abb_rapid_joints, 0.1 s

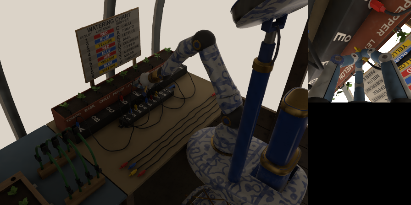R joints 6 30 4 115 -14 -18 3, 675 -5 126, 79 6 -61, 60 13 79, 1, tips 0 -2 144, 11 5 146, -11 4 146. Torso joints 489. Base. Camera -322 887 1037, 55 -57 -62, -73 -68 -1
MoveAbsJ [5.8,30.1,3.7,114.9,-14.4,-17.8,3.1], vmax, fine, tool0;
g_MoveTo 1.2;
Set_thumb [0.0,-1.8,143.7];
Set_index [11.2,5.0,145.8];
Set_middle [-10.9,4.3,145.9];
Set_torso [489.2];
Set_base [0.0,0.0,0.0];

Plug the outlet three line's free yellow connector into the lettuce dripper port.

MoveAbsJ [1.0,33.1,-0.2,112.9,-6.3,-17.0,3.8], vmax, fine, tool0;
g_MoveTo 4.9;
Set_thumb [0.0,9.3,136.3];
Set_index [-9.0,-5.8,131.7];
Set_middle [9.4,-5.8,132.4];
Set_base [-0.1,0.0,0.0];
